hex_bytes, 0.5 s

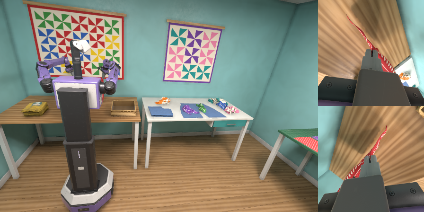R -663 495 1921, -33 92 22, 76 40 -52, 2. L -990 496 1857, 22 92 33, 51 -40 76, 2. Base. Camera 881, 4 39 92, 100 -9 0

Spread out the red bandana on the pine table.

64FB2BB0C80E7FD804FFF6554C8B047E27F47FCFFF800800800
